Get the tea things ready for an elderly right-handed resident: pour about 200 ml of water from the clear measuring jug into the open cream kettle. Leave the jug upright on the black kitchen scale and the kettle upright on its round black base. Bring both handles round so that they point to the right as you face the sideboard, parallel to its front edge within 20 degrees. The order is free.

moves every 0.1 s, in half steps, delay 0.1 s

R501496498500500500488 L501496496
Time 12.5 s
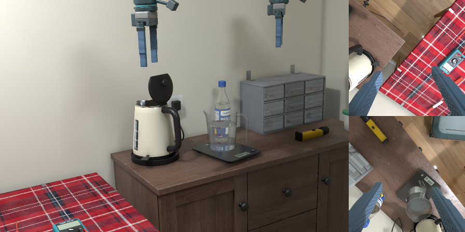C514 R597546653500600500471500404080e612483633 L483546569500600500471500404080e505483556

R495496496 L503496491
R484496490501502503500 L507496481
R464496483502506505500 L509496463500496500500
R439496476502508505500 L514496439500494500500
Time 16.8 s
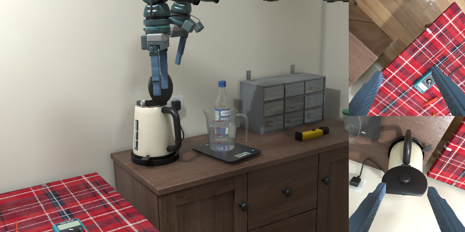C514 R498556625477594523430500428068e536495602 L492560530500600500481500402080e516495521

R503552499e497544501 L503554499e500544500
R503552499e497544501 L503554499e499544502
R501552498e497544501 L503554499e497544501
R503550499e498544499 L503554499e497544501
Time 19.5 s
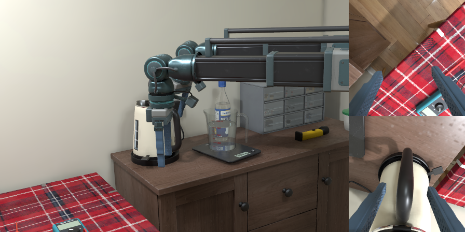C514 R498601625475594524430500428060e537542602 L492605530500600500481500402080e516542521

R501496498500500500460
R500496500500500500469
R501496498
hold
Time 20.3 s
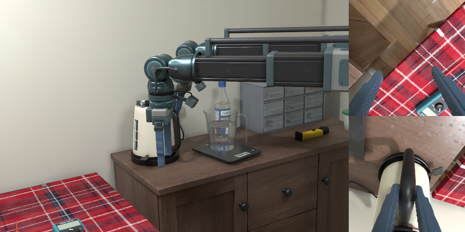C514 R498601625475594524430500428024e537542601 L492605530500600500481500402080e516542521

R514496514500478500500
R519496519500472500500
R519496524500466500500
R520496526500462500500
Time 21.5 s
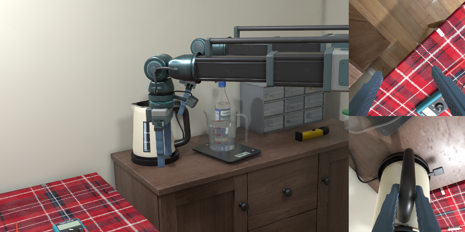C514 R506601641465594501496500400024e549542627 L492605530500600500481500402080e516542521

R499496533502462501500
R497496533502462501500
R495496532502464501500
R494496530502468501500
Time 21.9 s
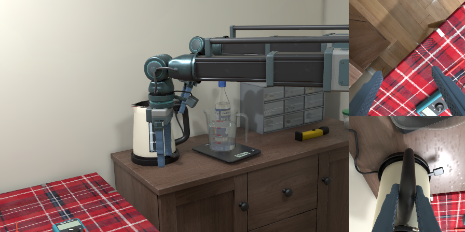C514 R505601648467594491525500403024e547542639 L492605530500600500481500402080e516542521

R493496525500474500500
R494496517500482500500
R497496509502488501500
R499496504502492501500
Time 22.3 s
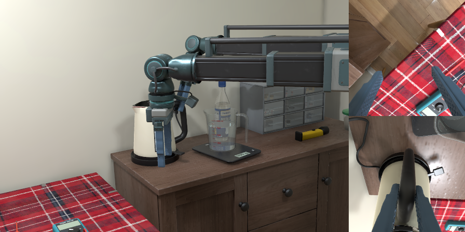C514 R504601653469594485544500410024e543542648 L492605530500600500481500402080e516542521

hold
hold
hold
hold
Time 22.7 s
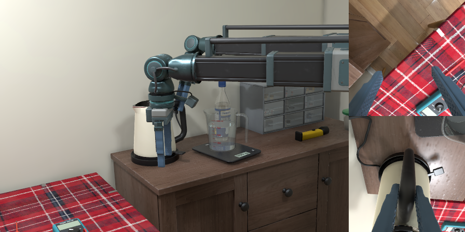C514 R503601654470594484547500412024e543542650 L492605530500600500481500402080e516542521

hold
R499496497
hold
hold
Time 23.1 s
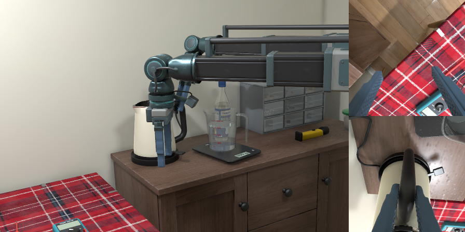C514 R503601654470594484547500412024e543542650 L492605530500600500481500402080e516542521

R499496497502500501540
R499496497502500501540
R499496497502500501540
R499496497502500501540
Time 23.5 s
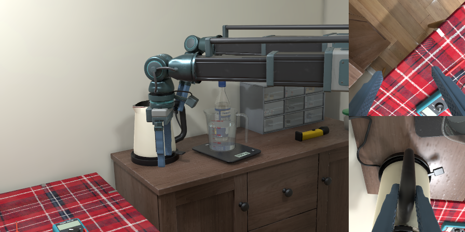C514 R503601654470594484547500412024e542542650 L492605530500600500481500402080e516542521

R499496497502500501540
R501496498500500500535
R503496499500500500500
hold
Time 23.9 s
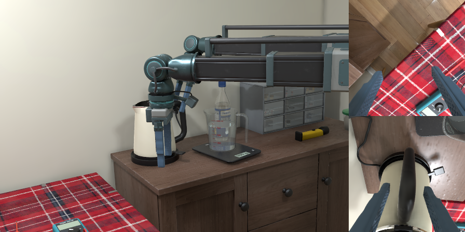C514 R503601654470594484547500412062e542542649 L492605530500600500481500402080e516542521

hold
hold
hold
hold
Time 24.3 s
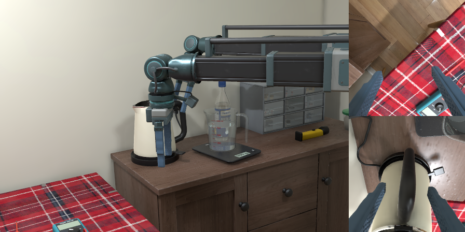C514 R503601654470594484547500412068e542542649 L492605530500600500481500402080e516542521

R506496500500502500500
R513494505499506502500
R528492510499512504500
R548492513498518506500
R564488510497526508500
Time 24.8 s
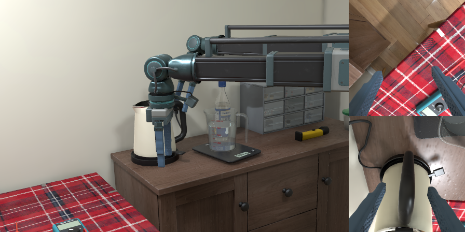C514 R506601655468593485543500410068e546542650 L492605530500600500481500402080e516542521

R577486504496532511500
R582484496496534511500
R588484487498534512500
R589484477500534513500
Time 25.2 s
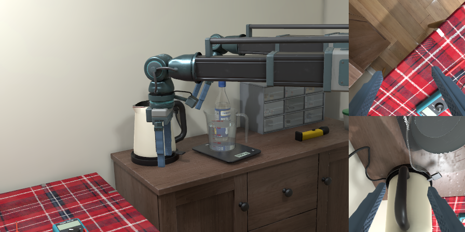C514 R521599657459590490522500402068e566542646 L492605530500600500481500402080e516542521

R592484469500536511500
R593488466500536506500
R596494464499536502500
R592502463499534496500
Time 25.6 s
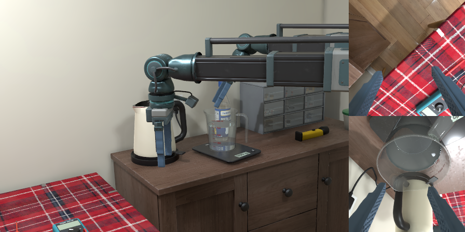C514 R540597651451587502496500400068e589542632 L492605530500600500481500402080e516542521

R580512467497530486500
R562516476497524480500
R541516485495518479500
R525512490495510483500
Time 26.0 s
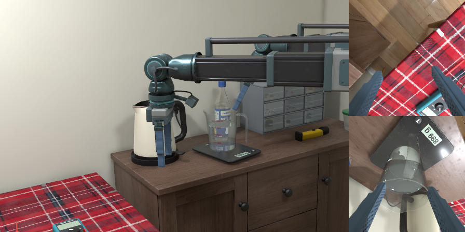C514 R557599645459591511473500404068e601542620 L492605530500600500481500402080e516542521

R515508495496506488500
R508504496498504493500
hold
R503498499
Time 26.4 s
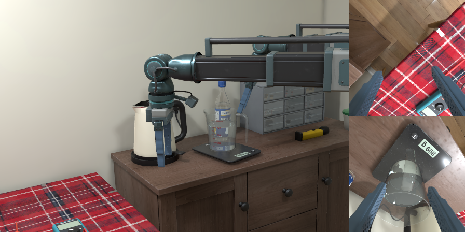C514 R561602644469594511467500405068e599542620 L492605530500600500481500402080e516542521

R503498499500498500500
hold
R500498500500500500500
R500500500 L501500498
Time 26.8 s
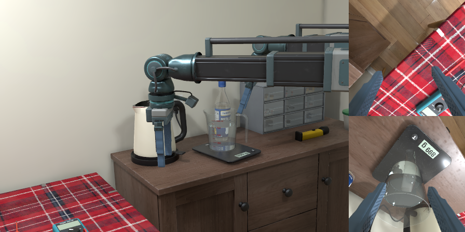C514 R561602643469595511468500405068e598542620 L492605530500600500481500402080e516542521

R501510498e500514500 L501510498e497514501
R503526499e500528500 L501526498e499528502
R503540499e499540502 L503540499e499540502
R503552499e495546502 L503552499e499546502
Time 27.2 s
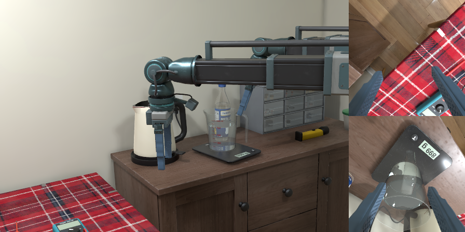C514 R561605644469595511468500405068e598545620 L492608530500600500481500402080e516545521

R501556498e492546504 L503556499e499546502
R501554498e495544502 L501556498e499544502
R503552499e497544501 L500554500e497544501
R503552499e499544502 L501554498e497544501
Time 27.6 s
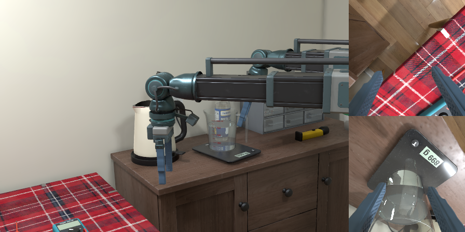C514 R561615644471595510468500405068e597555620 L492618530500600500481500402080e516555521

R503552499e499544502 L503554499e500544500
R501550498e500544500 L503552499e500544500
R501540498e505544498 L502542501e499544502
R501524498e505530498 L501526498e497530501
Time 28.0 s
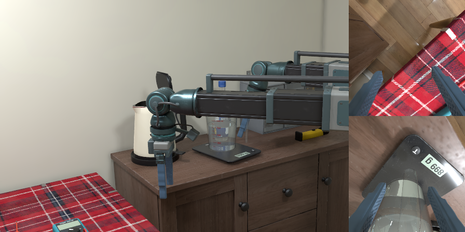C514 R561625644470595510468500405068e598565620 L492628530500600500481500402080e516565521

R503506499
hold
hold
hold
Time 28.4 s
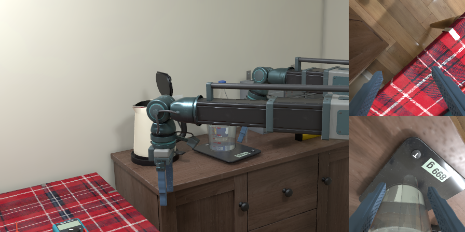C514 R561628643469595511468500405068e598569620 L492632530500600500481500402080e516569521

R489496502500504500460
R479496505500508500460
R476498506500510500460
R482496504500508500500
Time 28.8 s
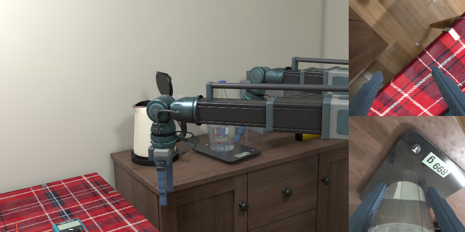C514 R558628644470595512464500407063e596569620 L492632530500600500481500402080e516569521

R491496501500504500460
R496496499499502502460
R498496499500500500472
hold
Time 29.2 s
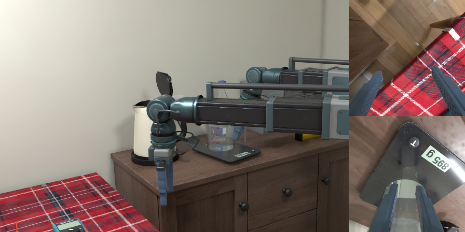C514 R556628645470595512461500408028e593569620 L492632530500600500481500402080e516569521

hold
hold
hold
R503494499 L502494501
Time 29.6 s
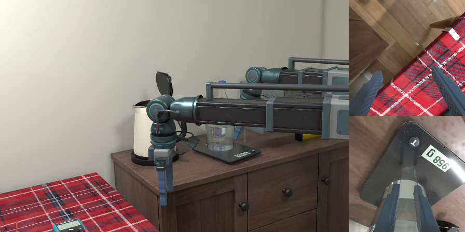C514 R556628645470595512461500408022e593569621 L492632530500600500481500402080e516569521

R503486499e502490501 L502486501e499490502
R503474499e503478499 L503474499e500478500
R501460498e505466498 L503462497e500466500
R501448498502500505500e510460495 L501452496e498460499
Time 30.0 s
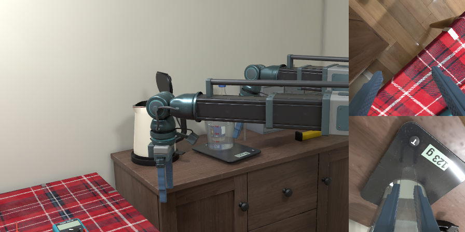C514 R556626645472595512462500408022e592567621 L492629530500600500481500402080e516567521

R501434496e518456492 L501444498e497456501
R503428497502500507500e519454490 L501438498e497454501
R503430499502500505500e515456493 L503438499e499456502
R503432499e508456496 L503436499e499456502
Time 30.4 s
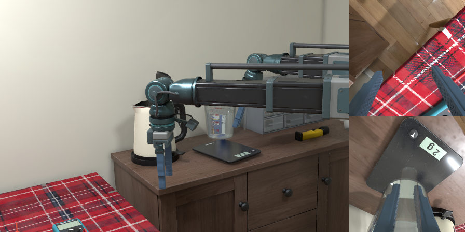C514 R556615645469594513462500408022e594557620 L492619530500600500481500402080e516557521

R501436498e503456499 L501438498e497456501
R501438498e500456500 L501440498e497456501
R501434498e503456499 L503436497e498456499
R501434498e503456497 L503438497e500456500
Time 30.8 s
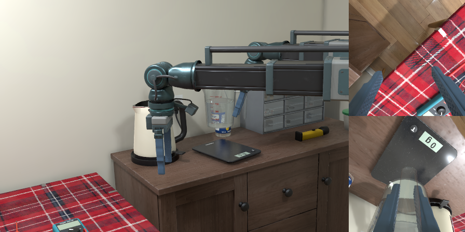C514 R556605645469594513462500408022e594547620 L492609530500600500481500402080e516547521

R503436497e503456499 L501438498e497456501
R503436499e503456499 L501438498e497456501
R501436498e503456499 L503438499e499456502
R501438498e503456499 L503440499e499456502
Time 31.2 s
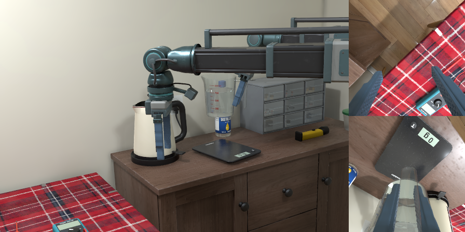C514 R556595645469594513462500408022e595537620 L492599530500600500481500402080e516537521

R501436496e503456499 L501438498e497456501
R503436499e503456499 L501440496e498456499
R503440499e502456501 L503442497e498456499
R503448499e495456502 L503450497e499456502
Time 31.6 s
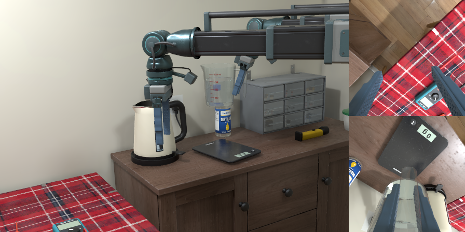C514 R556585645469594513462500408022e594527620 L492589530500600500481500402080e516527521

R501460496e496466501 L503462499e497466501
R501476496 L501482498
hold
hold
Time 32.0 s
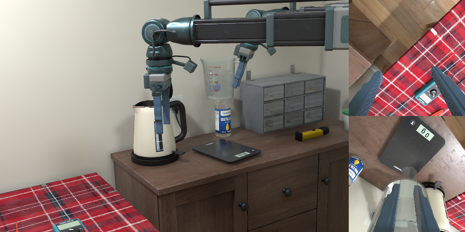C514 R556580645470595512462500408022e593520620 L492583530500600500481500402080e516520521

hold
R501490496
R500490489502504505500
R495490477502508505500
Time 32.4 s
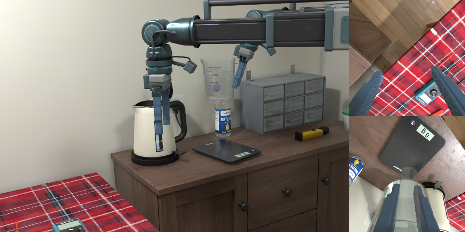C514 R556580645470595513461500408022e593520620 L492583530500600500481500402080e516520521

R487490459501514504500
R479490441501520503500
R468490425501524503500
R455490413501528504500
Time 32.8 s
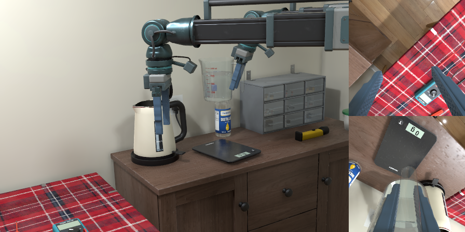C514 R552580635472594517450501414022e591520612 L492583530500600500481500402080e516520521

R443490409501532504500
R436492411499532504500
R433494414497530501500
R430498417494530498500
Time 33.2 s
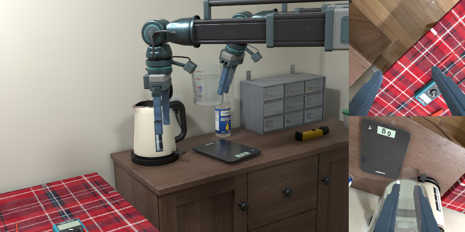C514 R540580617476595522431500428022e580520594 L492583530500600500481500402080e516520521

R429500421489530494500
R428502423484530492500
R429502432480530491500 L503496499
R431500439478528490500
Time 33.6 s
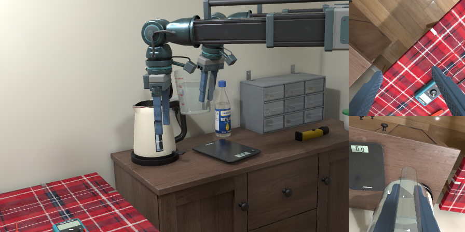C514 R524582600488598516416499446022e559520584 L492583530500600500481500402080e516520521

R431496450478526490500
R430494458478524490500
R426490469477526492500
R424486481477526494500
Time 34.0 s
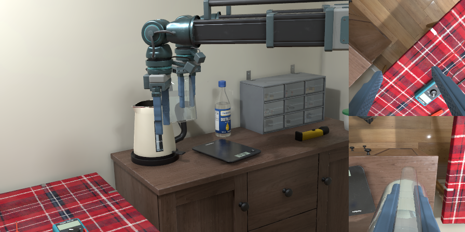C514 R509583589499600499407499464022e536520584 L492583530500600500481500402080e516520521

R422484493478526496500
R421482506480526497500
R426482516486526497500
R435484528490524498500
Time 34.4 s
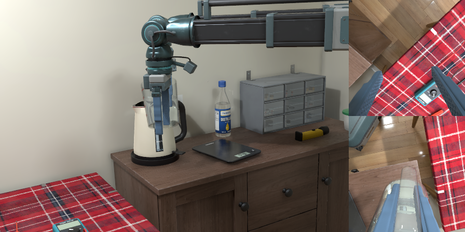C514 R491582588502598479401498483022e517520594 L492583530500600500481500402080e516520521

R449486530496520501500
R464488529499516502500
R477490522504510501500
R488490515504506499500
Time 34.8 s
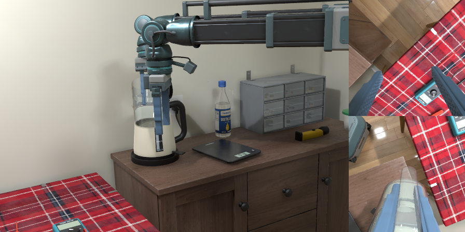C514 R481581594499596473400498497022e506520604 L492583530500600500481500402080e516520521

R495490507
hold
R502490501506500500500
R500492500507500498500
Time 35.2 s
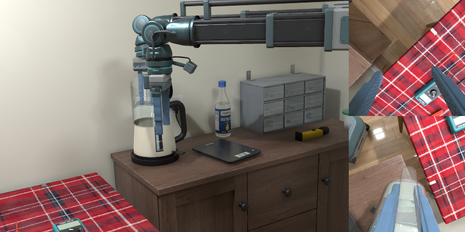C514 R479581596499596473400499499022e504520606 L492583530500600500481500402080e516520521

hold
hold
hold
hold
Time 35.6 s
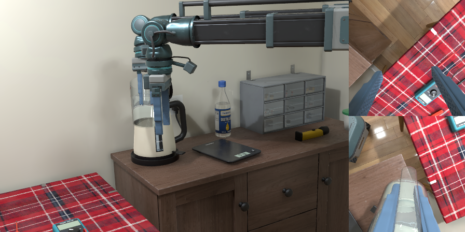C514 R479581596500596474400500499022e503520605 L492583530500600500481500402080e516520521

hold
hold
hold
hold
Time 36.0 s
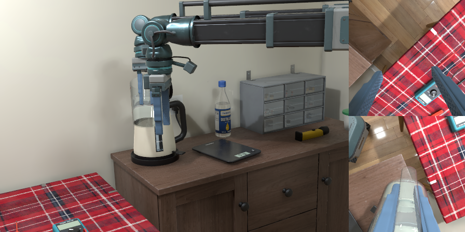C514 R479581596500596474400500499022e503520605 L492583530500600500481500402080e516520521

R504490501506502500500
hold
R503490499504500499500
hold
